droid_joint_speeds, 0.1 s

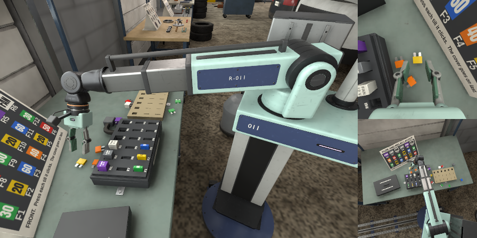R joints 67 84 106 106 25 -80 -82, 407 -594 61, 42 9 -90, 20 -98 0, 39. Torso joints 709. Base. Camera 646 -88 537, -71 -35 -62, -44 90 0

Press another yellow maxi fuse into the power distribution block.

[0.00, 0.00, 0.000, 0.000, 0.00, 0.00, 0.00, 0.60, 0.000, 0.000, 0.000, 0.00]
